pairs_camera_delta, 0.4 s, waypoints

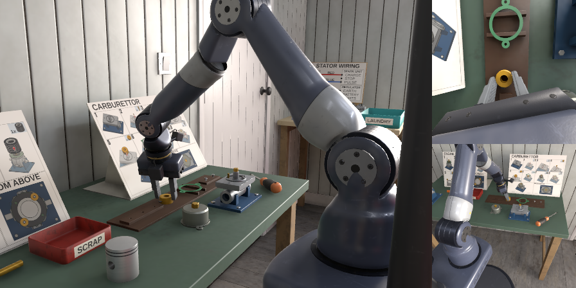R -136 135 1054, 7 86 51, 97 6 -23, 36. Base. Camera 382, 0 -98 -21

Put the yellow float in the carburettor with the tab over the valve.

position x=+7 y=-15 z=-2 rotation rx=+0.0 ry=-3.4 rz=-0.6 grip=-4 | base forward=+0 left=+0 turn_left=+0.0
